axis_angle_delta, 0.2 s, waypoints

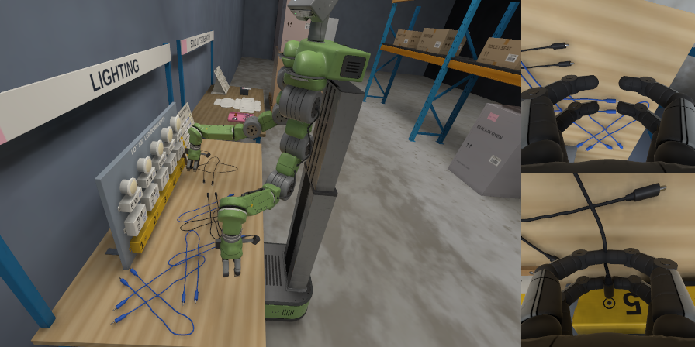R 567 -229 831, 14 0 -99, 0 100 0, 0, tips 19 -7 129, 18 3 129, -18 10 128, -18 -10 128. L 272 489 918, 0 -1 -100, -18 98 -1, 22, tips 18 19 130, 18 -19 131, -18 -19 131, -18 19 131. Base. Camera 239 1014 1636, -5 -84 -54, -100 0 10

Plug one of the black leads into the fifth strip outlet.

right position: 0.6 0.0 0.0; rotation: 0.63 0.78 0.01 0.4; thumb: 0.0 1.2 -0.8; index: 0.0 -1.9 -1.4; middle: 0.0 -1.9 -1.2; ring: 0.0 1.9 -1.3
left position: 0.0 0.0 0.0; gripper: 2.2; thumb: 0.0 0.0 0.0; index: 0.0 -0.1 0.0; middle: 0.0 -0.1 0.0; ring: 0.0 0.1 0.0
